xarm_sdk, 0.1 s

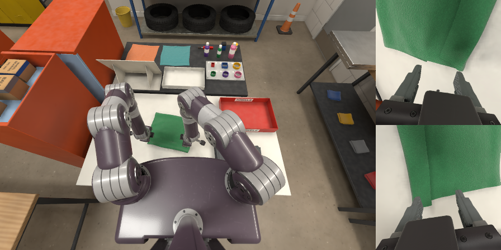R 364 18 90, 24 17 -96, 96 -16 21, 64. L 404 261 89, 35 7 -93, -92 18 -34, 64. Base. Head 0 63. Camera 6 2 1013, 45 0 -89, 0 -100 0
right.set_servo_cartesian([363.5, 17.7, 89.5, 167.4, -11.9, 82.9])
right.set_gripper_position(583)
left.set_servo_cartesian([404.1, 260.6, 88.5, -160.2, 7.4, -98.4])
left.set_gripper_position(578)
base.move(0.0, 0.0, 0.0)
head.move(0.0, 63.0)

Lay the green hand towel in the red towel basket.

right.set_servo_cartesian([378.8, 18.6, 91.3, 169.7, -9.5, 81.5])
right.set_gripper_position(619)
left.set_servo_cartesian([422.9, 257.8, 92.9, -164.5, 5.6, -99.9])
left.set_gripper_position(614)
